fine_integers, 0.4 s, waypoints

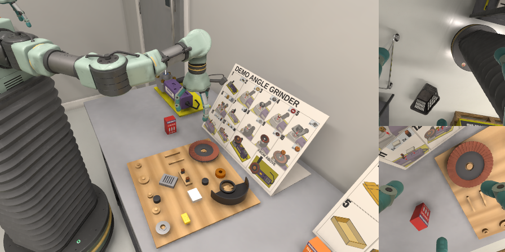R 206 -740 164, 0 0 -100, -96 27 0, 112, tips 0 -64 147, 56 32 146, -55 32 147. L 392 226 338, 0 0 -100, 0 -100 0, 142, tips 0 82 147, 71 -41 147, -71 -41 147. Base. Camera -517 -955 663, 75 25 -61, 32 -95 0
20602,-74044,16376,-19038,24987,10,11214,0,-6395,14703,5565,3214,14638,-5538,3207,14688,39163,22587,33781,31409,5,-39,14210,0,8200,14657,7109,-4105,14653,-7109,-4104,14653,0,0,0

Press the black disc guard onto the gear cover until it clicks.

12963,-79227,14239,-24368,19811,11,11267,0,-6414,14700,5593,3231,14689,-5566,3232,14684,39169,22604,33774,31399,4,-35,14210,0,8202,14656,7110,-4105,14652,-7109,-4104,14653,-2,5,0
